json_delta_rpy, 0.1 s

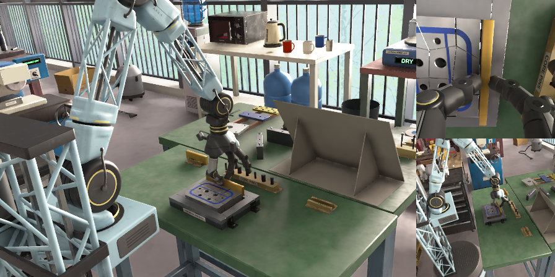R 546 -85 76, 5 2 -100, 98 -17 5, 6, tips 0 -17 175, 30 95 176, 0 13 178, -30 95 176. Camera -524 -843 767, 74 56 -38, 57 -82 -9

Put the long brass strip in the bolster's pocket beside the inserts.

{"arm": {"position": {"x": 0.5, "y": 0.9, "z": 0.6}, "grip": 0.00}}
